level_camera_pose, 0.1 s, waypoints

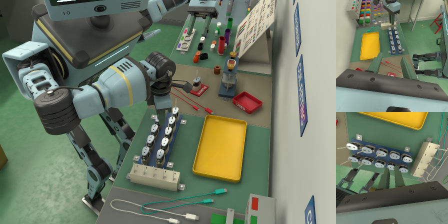R -24 763 803, 0 100 1, 21 1 -98, 14. L 106 628 1131, -29 61 -74, -84 20 50, 50. Base. Camera 1720, 0 67 74, 100 0 0
R494691451500600501521501402014 L527657533471561426416520550050 B500500500

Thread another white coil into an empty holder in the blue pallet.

R489691442499600501545501411014 L527657532470561427416520550050
